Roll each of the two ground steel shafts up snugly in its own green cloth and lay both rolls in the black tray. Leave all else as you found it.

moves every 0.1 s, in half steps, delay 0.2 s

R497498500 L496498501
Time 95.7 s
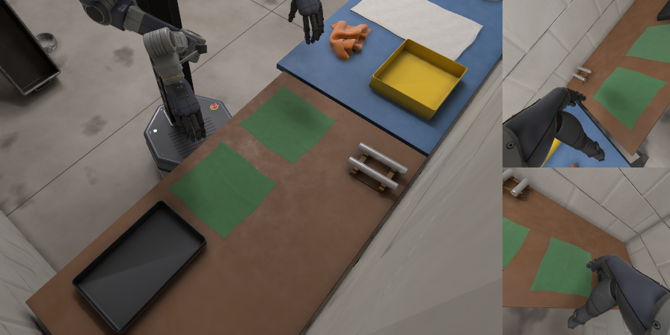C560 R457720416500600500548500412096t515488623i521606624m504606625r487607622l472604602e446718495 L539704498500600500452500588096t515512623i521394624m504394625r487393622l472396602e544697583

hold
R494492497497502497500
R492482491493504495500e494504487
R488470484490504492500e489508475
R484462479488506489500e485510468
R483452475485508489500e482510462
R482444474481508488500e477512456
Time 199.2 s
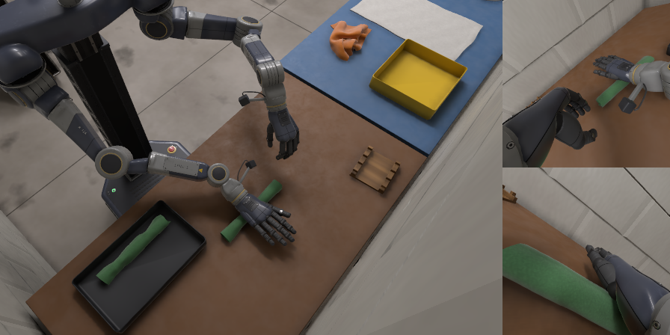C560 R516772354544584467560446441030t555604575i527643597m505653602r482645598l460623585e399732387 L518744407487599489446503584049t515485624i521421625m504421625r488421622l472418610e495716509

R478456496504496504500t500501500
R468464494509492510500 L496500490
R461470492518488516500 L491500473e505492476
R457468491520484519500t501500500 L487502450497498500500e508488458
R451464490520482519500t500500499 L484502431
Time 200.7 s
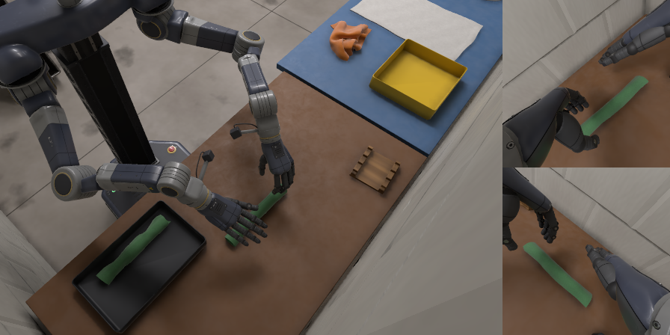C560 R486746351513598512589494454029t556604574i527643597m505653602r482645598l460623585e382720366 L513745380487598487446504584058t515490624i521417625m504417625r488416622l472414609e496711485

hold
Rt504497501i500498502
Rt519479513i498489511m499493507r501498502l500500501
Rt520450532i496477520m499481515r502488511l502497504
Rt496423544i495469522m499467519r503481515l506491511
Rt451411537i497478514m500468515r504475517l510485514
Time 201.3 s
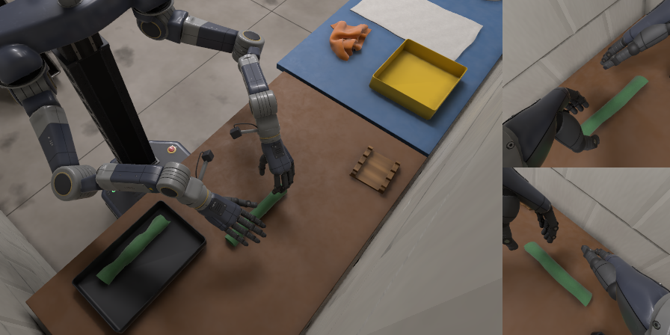C560 R486745351512598513589495454036t569592582i525636605m504648607r483643600l460623585e382720365 L513745380487598487446504584058t515490624i521417625m504417625r488416622l472414609e496712486

Rt443433518i498485507m500478508r503476512l508488511
Rt463466503m500486503r502484507l505494505
Rt487485497r501491503l502495504
Rt492494498
Rr500498501
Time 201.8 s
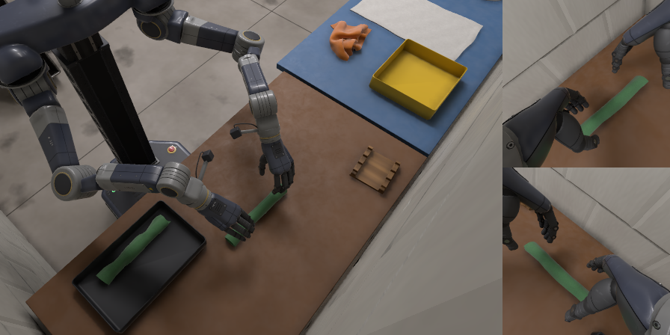C560 R486745351512598513589495454096t522492625i521606624m504608626r487610621l470607600e382720365 L513745380487598487446504584058t515490624i521417625m504417625r488416622l472414609e496712486

Rt496501500i500497501m500498500r500497500l501498501
R507506505500502500500t499510501i500485501m500490499r500489500l501493504 L499508493
R521518508501504501500t500512501i500484501m500489499r500488500l501492504 L498522480500502500500
R529532511501504501500t500513500i500487500m500488500r500488500 L498536474500504500500
R531544510501504501500t500512500m500487500r500488500l500492503 L501546475500504500500
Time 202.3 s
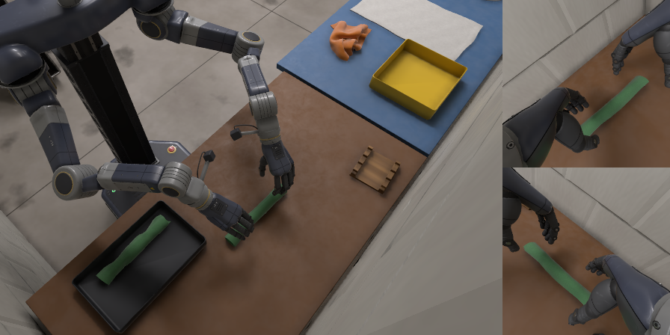C560 R488747351512598513588495453088t515495624i521595625m504599625r488600622l472600604e383720366 L513746379487598487446504584058t515490624i521416625m504417625r488416622l472414609e496712485

R521548508t499506500i500494500m500489500r500490500l500492503 L500546482
R507542505t500506500m500495500r500495500l500491502 L499542493
R497534503i500498500m500501500r500497500 L497534500e496510496
R497528503t500501500i500499500m500499500r500499500l500498500 L496526501
R499520501t500502500i500498500 L499518501
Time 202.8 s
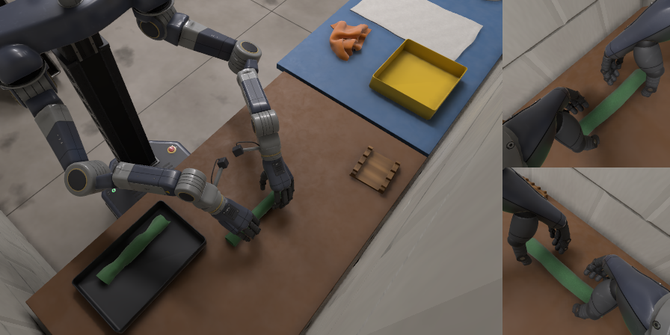C560 R494759353511598514587497451060t515510624i521584625m504585625r488585622l472586609e388723371 L513760374487598488448503585058t515490624i521417625m504417625r488416622l472414609e493717480

R499514501t499500500i500499500m500499500 L499514501
R497510500m500499500 L499510501
R496506501i500501500 L497506503
R496502501 L497506503
hold
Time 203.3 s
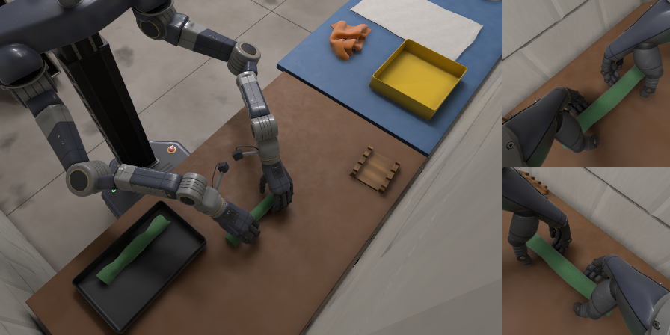C560 R494763353511598513587497451058t515511624i521583625m504584625r488584622l472586609e388725372 L514763374487598487448504585058t515490624i521417625m504416625r488416622l472414609e493719480

Rt500499500
hold
Rt500501500i500498500m500499500r500498500l500497500 Lt500498500i500502500m500502500r500502500l500502500
Rt500505500i500495500m500495500r500495500l500494500 Lt500494500i500505500m500505500r500505500l500506500
Ri500495500r500495500 Li500505500
R500502500i500495500m500495500r500495500l500494500 Li500505500m500505500r500505500l500505500
Rt500504500i500495500m500495500r500495500l500494500 Lt500495500i500505500m500505500r500505500l500506500
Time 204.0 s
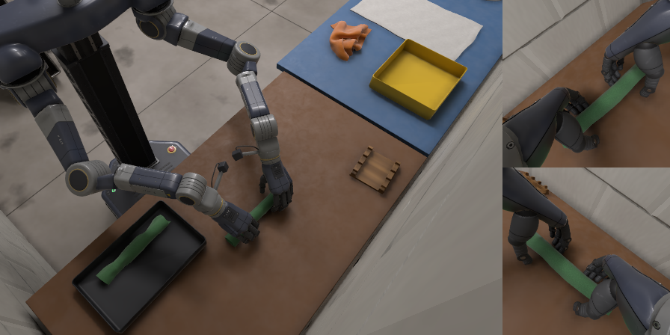C560 R493763353511598514587497451053t515512624i521580625m504581625r488581622l472581609e388725372 L514763374487598488448504585054t515489624i521420625m504418625r488419622l472418609e493719480

Rt500504500i500495500m500495500r500495500l500494500 Lt500495500i500505500m500505500r500505500l500506500
Rt500505500i500495500m500495500r500495500l500494500 Li500505500m500505500r500505500l500506500
Rt500505500i500495500m500495500r500495500l500495500 Lt500495500i500505500m500505500r500506500l500505500
Rt500505500i500495500m500496500r500495500l500495500 Lt500495500i500505500m500505500r500505500l500505500
Rt500505500i500495500m500496500r500495500l500495500 Lt500495500i500505500m500505500r500506500l500505500
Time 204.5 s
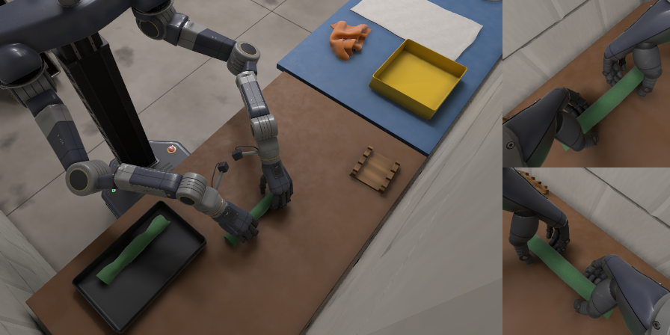C560 R494763353511598513587497451042t515516624i521573625m504573625r488573622l472572609e388725372 L514763374487598488448504585044t515485624i521427625m504425625r488427622l472427609e493719480

Rt500505500i500495500m500496500r500495500l500495500 Lt500494500i500505500m500505500r500506500l500505500
Rt500506500i500495500m500496500r500495500l501495500 Li500505500m500504500r500506500l500505500
Rt500506500i500495500m500496500r500495500l501495500 Lt499494500i500505500m500504500r500506500l500505500
Rt500506500i500495500m500496500r500495500l500495500 Lt499493500i500505500m500504500r500506500l500505500
Rt500507500i500494500m500496501r500495500l500495500 Lt499493500i500506500m500504500r500506500l501505500
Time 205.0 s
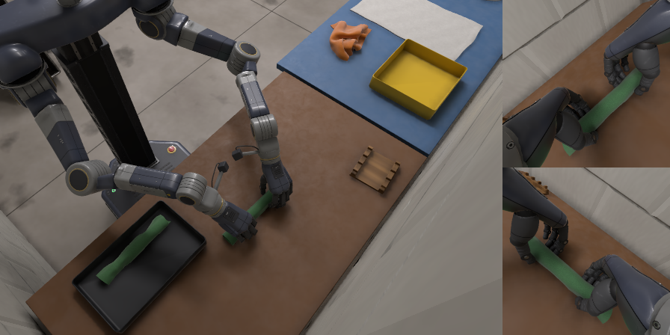C560 R494763353511598513587497451030t515521625i521566626m504566625r488565622l472564609e388725372 L513763374487598488448504585034t516483625i521434626m504432625r488437622l472435609e493719480

Rt500508499i500492499m500496500r500495500l500495500 Lt500492500i500506500m500504501r500506500l501505500
Rt500505499i500497499m500495500r500495500l500495500 Lt500491499i500508499m500504500r500506500l500505500
Rm500494500r500495500l500495500 Lt500490499i500505499m500505500r500506500l500505500
Rr500495500l500495500 Lt499495499i499504499m500505500r500506499l500505500
Rm500494499r500494500l500495500 Lm500505500r500506499l500505500
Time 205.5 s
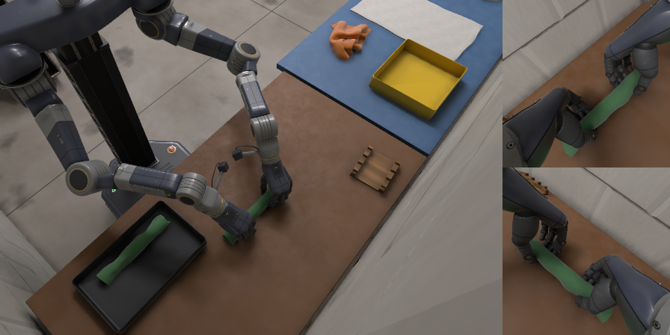C560 R494763353512598513587496451026t516522625i521565627m504561625r488558622l472557609e388725372 L514763374487598488447504585028t516480625i522437627m504438625r488445622l473443609e493719480

Rm500493499r500493499l500495500 Lm500505500r500506499l500505500
Rr500492499 Lm500505500
Rt499509499i500497499m500498499r500499499l500501500 Li500503499m500506500r501502499
Rt501523495i500491497m500495497l501506500 Lm500506499
Rt502536489i499484495m501491495r501500498 Lt500490499i500505499m500502499r501500499l500498500
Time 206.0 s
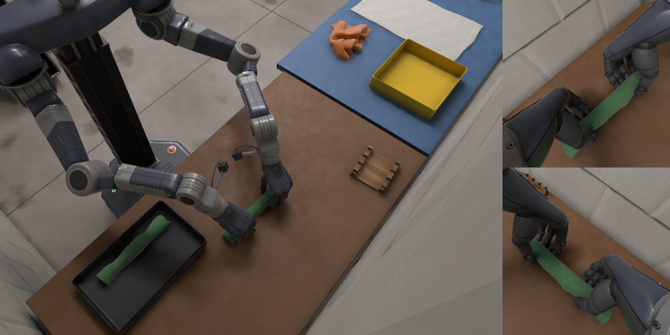C560 R494763353512598513587496451026t516519625i521563626m504558626r486553623l472549609e388725372 L514763373488598487448504585026t515482625i521439626m504444626r487450623l472450609e493719480

Rt503541485i499480493m501488495 Lt501476495i500511496m500505497l500497500
Rr501496498 Lt502464490i499518494m500509496r500502499
Rr501494497 Lt503458485i499522491m500511495r501504498
Rt502540485 Lm501512495r501505497
Ri500479492l500499500 Lt502459485i498523491l500501500
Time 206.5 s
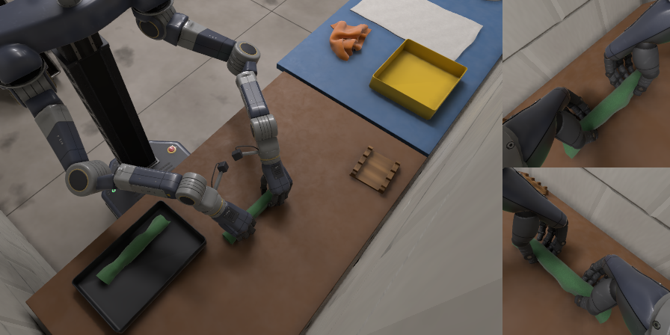C560 R494763353512598513587496451024t518523625i520564626m504559626r487555622l473555609e388725372 L514763373488598487448505585024t516480625i521439626m504443626r487449622l472448609e493719480

Rm500487494r501495498 L496506501m501513495
R497502503t501541484i499479492 L496504501t500459485
R497496503m501487495l500499500 L496498501t500458485i498524491r500503498l500501500
R497476503 L496478501m501514495
R499450501i499478492e506472489 L497452500i500524490l500502500
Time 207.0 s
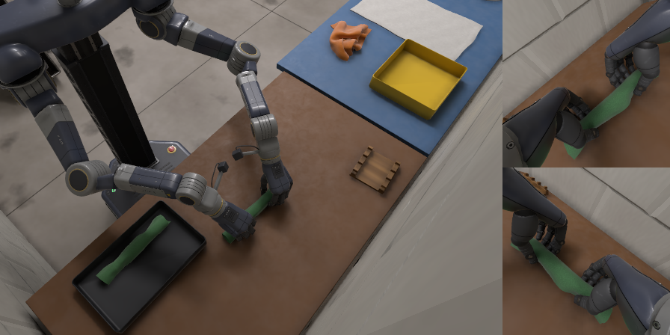C560 R494763353512598513587496451023t518523625i522563626m503558626r487555622l473554609e388725372 L514763374487598487448504585023t519479625i521439627m504443626r488450621l472449609e493719480

R494426500m500485493l500499500 L493428498t501457484i502526490m501516493
R486416496t501541484i498477491m500485493 L482418495m500517492
R467430484497500497500 L464430481496500496500r501503499e504466480
R448454469492498491500i498476491m501485493 L442456466493500493500t499457484i498527489m500518492e498478477
R432478454491498487500 L423478454491498490500i498528489e493490468
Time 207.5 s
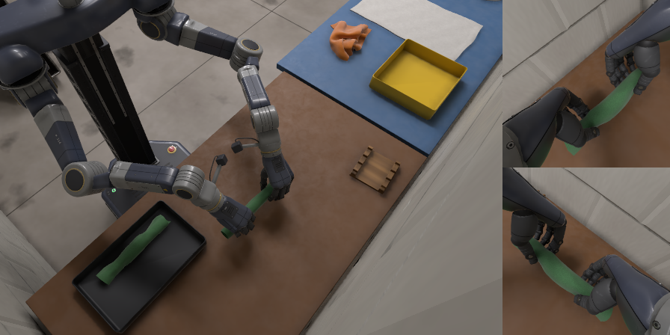C560 R492749351511599513587496451024t519523625i521564626m504559627r487556622l472553609e386719367 L512749373488598487447504585022t521478625i521439628m504442628r487450621l472451609e494712479

R419490446491498487500 L411490446489498488500t498455483
R415496445489496488500l500499500 L407494441488500487500i496529489m499519491
R415496445489496488500t500542483m501485493e418532490 L408496443486500488500r500501500
R416496446489498488500e419530497 L408498446488498489500t498455482i499529488
R416496446488498487500t500543483e423532505 L408498446489498488500t498454482
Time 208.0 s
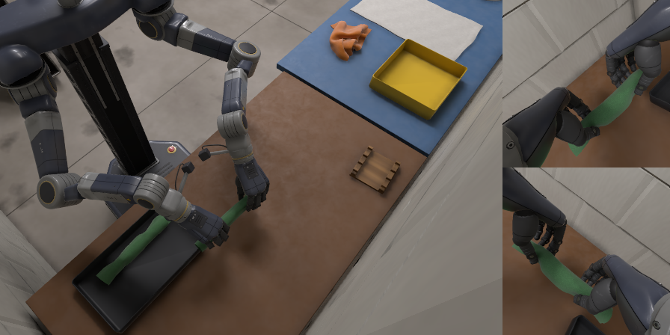C560 R474746339520598505587484453023t520522625i522563627m504558627r487555622l472553609e368727363 L495745360497598480447516583022t522478626i520439628m508442629r488451620l472451609e492711471

R416496446488496487500i498477491e429530511 L409498444488498487500r500501499
R416496446489496488500e434528514 L411496443486498488500
R416496446489498488500t500544483m501485493l500499500e440526517 L411496446486500488500r500501500
R416496446489498488500e445522520 L411498446488500487500
R418496445488498487500i498477491e451520520 L411496446489498488500m496518491
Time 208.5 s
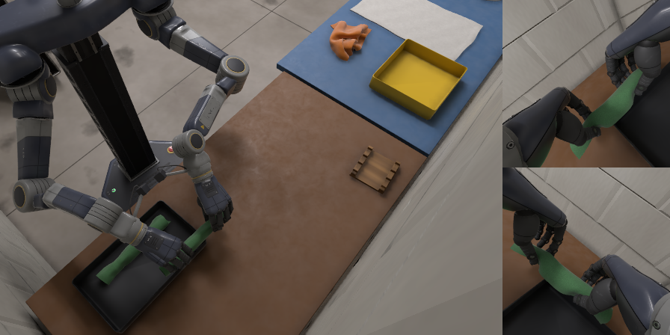C560 R449746321533594494585468458023t520522625i521563627m504557627r487555622l472552609e343737366 L469746343510594469448532579021t523479626i521442627m509444629r488453619l472451609e480713452

R418496445488498487500 L411496446488498489500t497452482r500501500
R430496455491498490500 L426496457488498489500i499527489m498518491e437496449
R446494468493498493500i501477491 L445496469490500492500i499528489
R470494481496500496500i502477491 L470496484495500494500t498453481i499529488r500501500
L487496498
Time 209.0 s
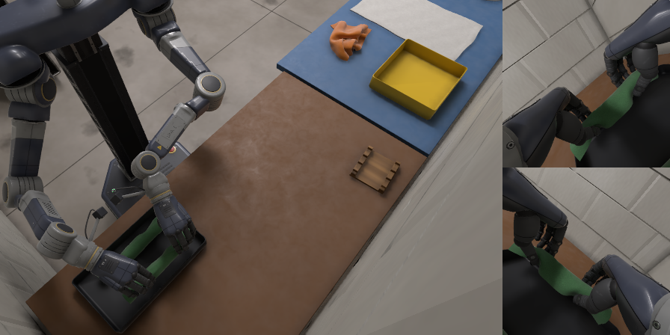C560 R428747306543589487582456463023t520522626i518562626m505558628r487555622l472551609e333742371 L447746328520589460451545575020t522478626i520441628m504444629r488454620l472451609e464712437

R500492503499500499500
Lr500501500
hold
Rt499545483 Lr500501500
Lr501501500
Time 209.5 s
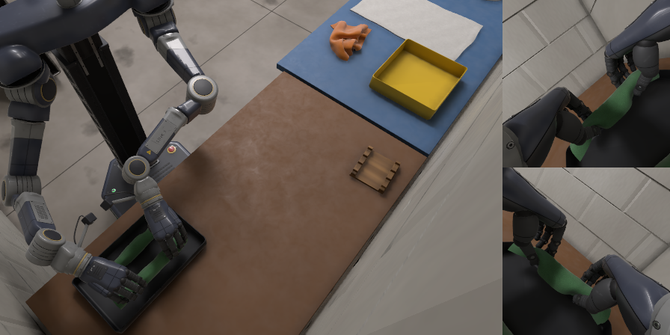C560 R426746304544589486581454464023t521522626i522562627m505557628r487554622l472551609e332742371 L445746327522589459451546574020t523478626i521442628m506445629r488455620l472451609e462712436

Rm500485493l500499500
Rt499546482m500485493 Lr500501499
Ri498476491
Rm500484492
Rt499546482l500499500
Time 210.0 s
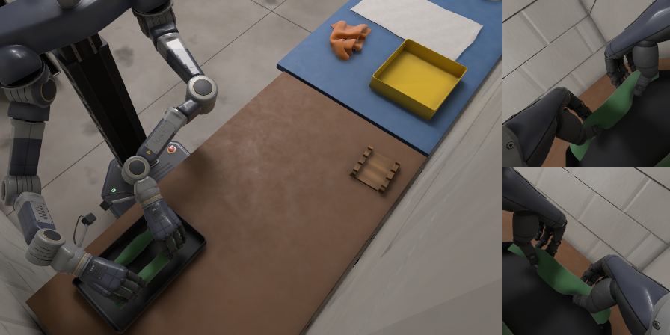C560 R426747304544589485581454464023t520522626i522562627m504557628r488554622l472550609e332742371 L445746326522589459451546574020t523479626i522442628m506445629r489456620l472451609e462712436

Rm501484492
Rt499548481
Ri493475490
Rm505484492 Lt498452481
Rt499549481
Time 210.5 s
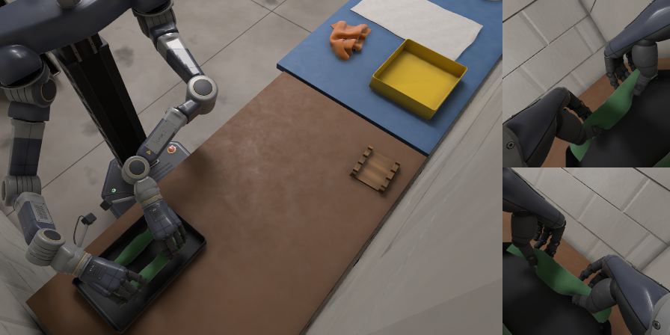C560 R426746304544588485581454464023t521521626i527561627m500555628r487554621l472549609e332742371 L445747327522589459451546574020t523479626i522442628m506445629r488457619l472451609e462712436

Ri498474490
Rm503482491
hold
hold
Ri504475490
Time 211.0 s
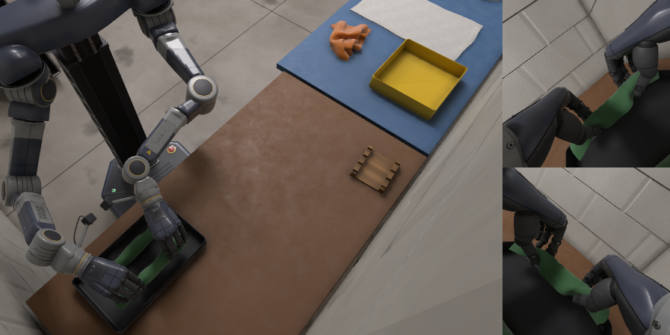C560 R426747304544589486581454464022t521522626i515560627m502557629r488554622l472549609e332742371 L445746326522589459451546574020t523478626i522442628m506445629r488457619l472451609e462712436

hold
Rm502481491
hold
hold
hold
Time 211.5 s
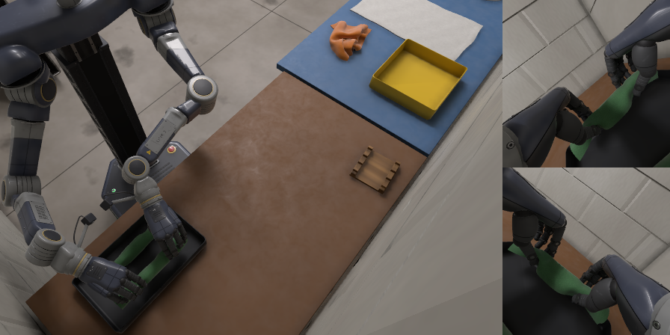C560 R426746304544589485581454464023t523521627i524560628m507557629r488553621l472549609e332742371 L445746327522589459451546574020t523478626i522442628m506445629r488457619l472451609e462712436

hold
R501496507
hold
hold
hold
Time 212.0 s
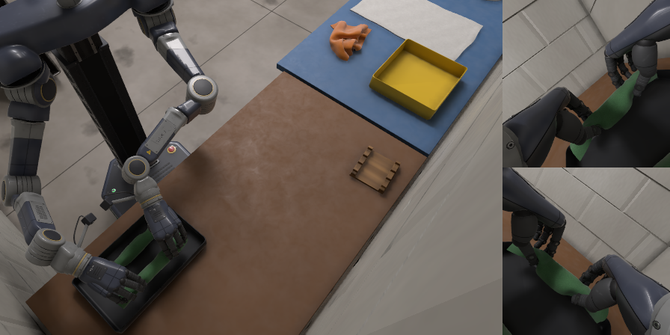C560 R426746304544588485581454464023t523521627i524560628m510557629r488552621l472549609e332742371 L445746327522589459451546574020t523478626i522442628m506445629r488457619l472451609e462712436

hold
hold
hold
hold
hold
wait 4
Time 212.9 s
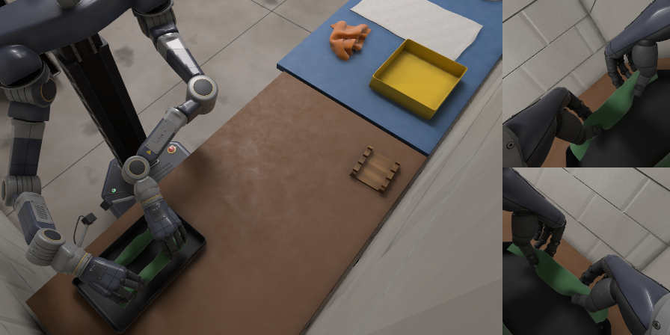C560 R426746304544588485581454464023t523521627i524560627m510557629r488552621l472549609e332742371 L445746327522589459451546574020t523478626i522442628m506445629r488457619l472451609e462712436

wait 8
R500508508 L497508506
R498522510 L495520507
R497534511 L494534508
R494540514 L492540510
R491538517501500501500 L488536514500500503500
R488528516503500503500 L485526513501500504500
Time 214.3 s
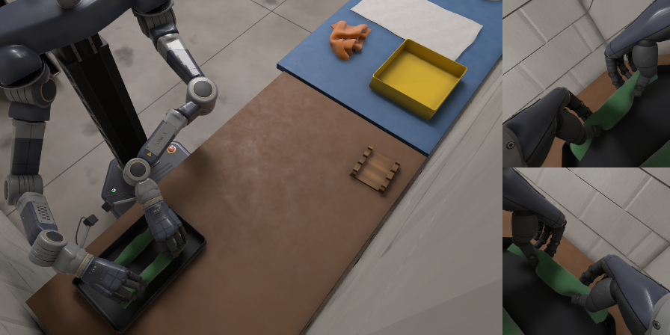C560 R425753305544588485581454464023t523521627i524560627m510557629r488552621l472549609e332746375 L444753328522589459451546574019t523478626i522442628m506445629r488457619l472451609e461716437

R488518516508500509500 L485516513507502510500e499498499
R488512516513500518500 L485512513512502516500e500492497
R492508515519498524500 L488510514519500521500e496496496
R494508514523498525500e502458458 L491512511524500527500t498452481e492496494
R494504511523498528500 L491516508524500530500e492496494
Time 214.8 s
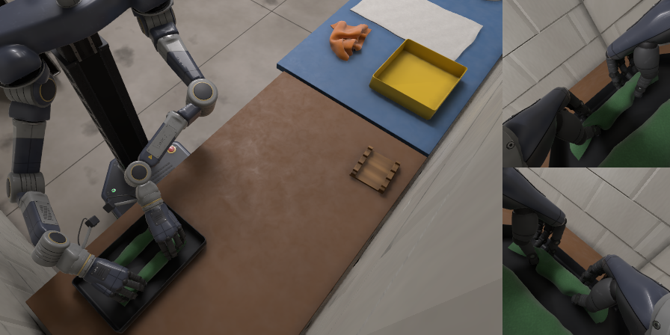C560 R421760308536593492584464460023t523521627i524560628m510557629r488552621l472549609e331745374 L441759331513593465448537577020t522478626i522442628m506445629r488457619l472451609e461717437

R495504510524498530500 L491516508523500528500
R498504507520500525500 L494518508520500522500
R500504506513500518500 L495518507516500518500
R500502506508498509500
hold
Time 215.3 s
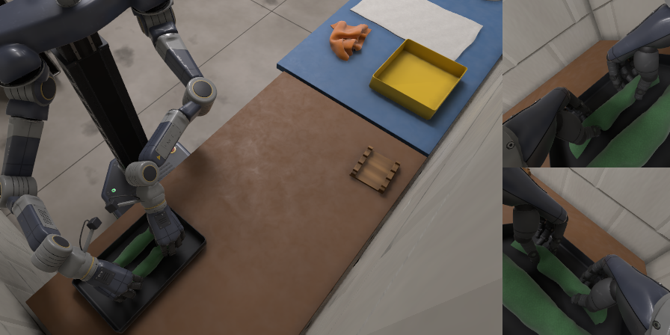C560 R419761310515598510589490456023t523520627i524559627m510556629r488552621l472549609e334735366 L438759332492598482443510582021t523479626i522442628m506445629r488457619l472451609e460715436

hold
hold
hold
hold
hold
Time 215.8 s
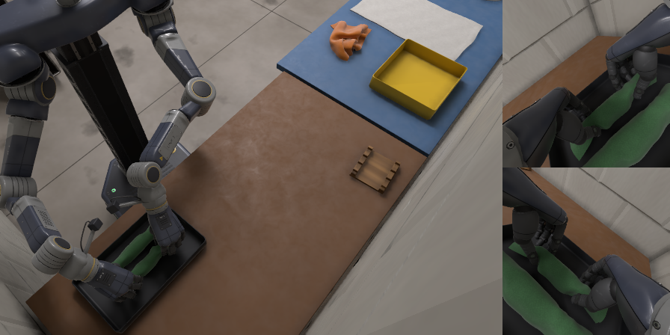C560 R419761311512598513590495456023t523521627i524560627m510557629r488552621l472549609e335734364 L438760333488598485443505582021t524480627i522442628m506446629r488457619l472451609e459715435

hold
hold
Lt496452482
R503500503 Lt496452481
Lt496451481
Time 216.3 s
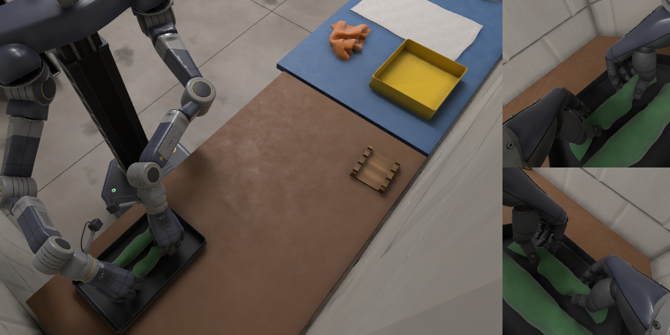C560 R419761311512598513590495456023t522520627i524559627m510556629r488552621l472549609e335734364 L437759333488598485443505582019t524479626i522443627m506446628r488457619l472451609e459715435

R501500501 L501500501500500500500
hold
hold
hold
hold
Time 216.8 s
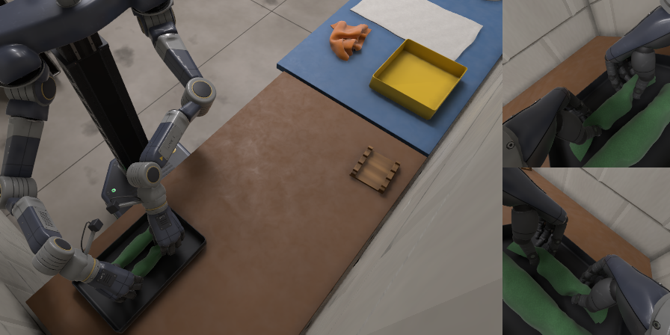C560 R419761310512598514590495456023t523519627i524559627m510556629r488552621l472549609e335733364 L437759333488598485443505582019t524479626i522443627m506446628r488457619l472451609e460715435

R500500503
hold
hold
R501498501 L500498503500500500500
hold
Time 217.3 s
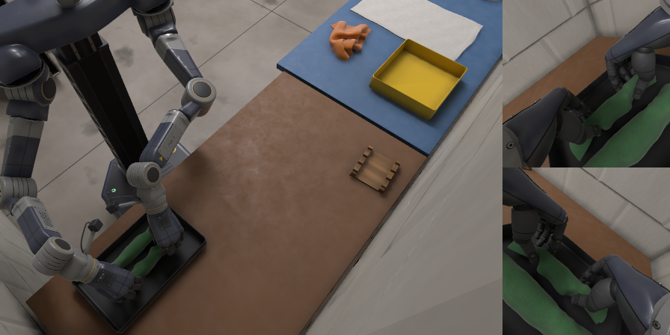C560 R419761311512598514590496456023t523520627i524559627m510556629r488552621l472549609e335733364 L437759333488598485443505582019t524479627i522443627m506446629r488457619l472451609e460715435

L501500501
hold
hold
Lt496455484i497525490m499516492r500499501
hold
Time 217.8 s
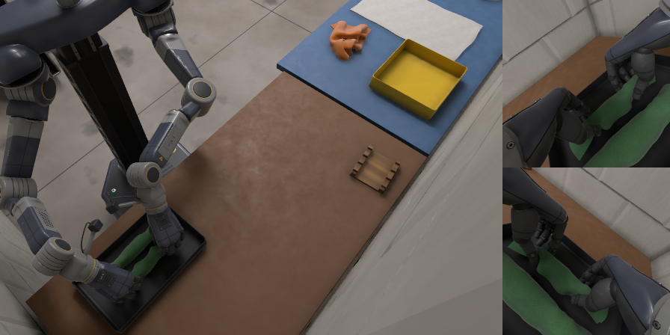C560 R419761310512598513590495456023t523520627i524559627m510556629r488552621l472549609e335733364 L437759332488598485444505582019t524479626i522443627m506446629r488457619l472451609e460715435

Lt495458486i497523491m499515492
L500498503t494463489i497520492m499513493
Lt494468492i497517494m500511494r500499501
Lt493473494i497513495m502508496
Lt493475495i497512496m502507497r500499501
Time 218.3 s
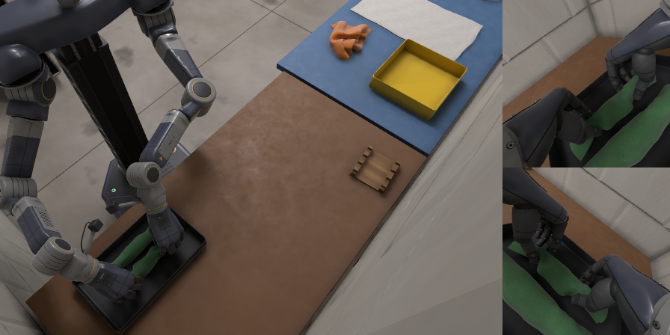C560 R419761311512598513590495456023t523520627i524559627m510556629r488552621l472549609e335734364 L437759332488598485443505582019t523481627i524445627m502449628r488455620l472451609e459714435

hold
hold
Lt495475495
hold
Rt497546483i496480492m495486493r500500499l499502500 Lt495477496i498508498m500504497r499497500l500498501
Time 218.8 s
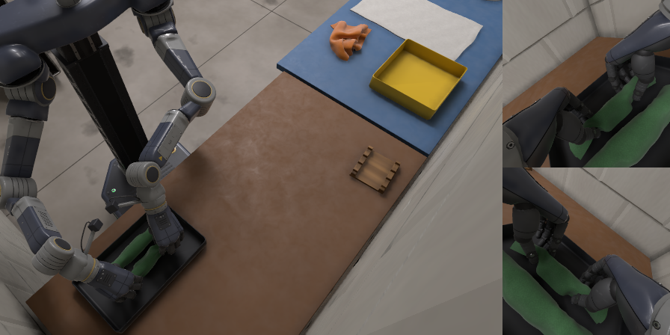C560 R419761311511598514590496456023t523520627i524559627m510556629r488552621l472549609e335734364 L437758332488598485443505582018t521481627i522446627m504448628r488454622l472451609e459714435

Rt494528492i497494496m495498495r500509501l498510502 Lt495488497i500495500m500492499r498486502l498488502
Rt493505498i499511499m497513498r500521501l498522501 Lt494499498i501483500m500480499r499475502l499476501
Rt493494498i500515498m499519497r500517501l500523500 Lt495505498i500482498m501479498r500476501l500475499
Rt494490498i499513498m499516497 Lt496507498i498483497r501486499l502485499
R498498504r500508500l501509499 Lt499505499i498491498m501492499r501492498l502492499
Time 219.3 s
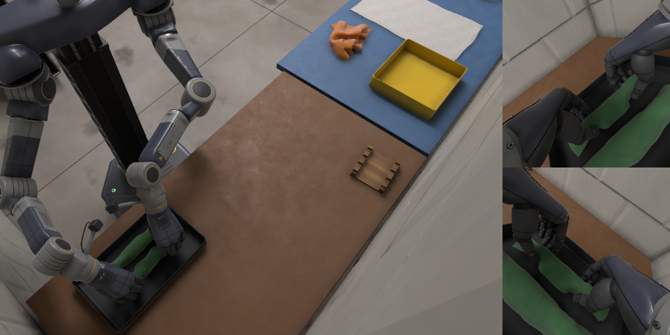C560 R419761310512598514590495456025t520525626i522566627m505563628r488562622l470560611e335734364 L437759332488598485443505582024t518477626i523437628m503439627r486440623l470438611e459714435

Rt499497500i499503500m499503499l502506499 Li499498500r501495499l501496499
Ri500499500
Rt501501500m500499500
Rt501501500
R500494506 L500500506
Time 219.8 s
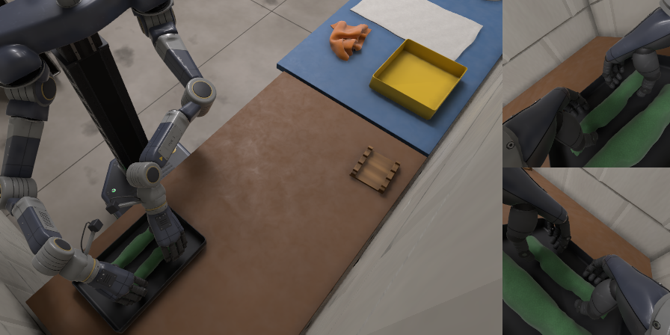C560 R419761310512598513590495456048t514515624i521578625m504578625r488578622l473579609e335733364 L437759332488598485443505582046t515484624i521423626m504423626r488422622l472420609e460715435

R498486507 L500500508501498499500
R498468507 L500484508503498500500
R498446507 L498454504
R501428510 L502428509
R508414517 L508414517
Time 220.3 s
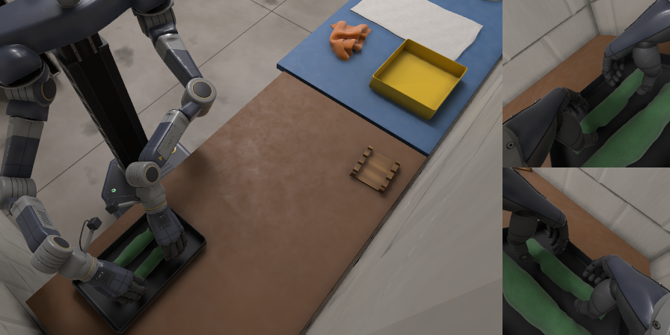C560 R419756311512598513590495456046t515516624i521577625m504577625r488578622l473580609e334731363 L437756333488598487443504582046t515484624i521423626m504423626r488422622l472420609e460713435

R519418536e507462481 L518418535e533468513
R532438560e506476486 L532438560e554482532
R541456576 L543456577e564498547
R545466583 L545466583e562504554
R540472574 L540474574
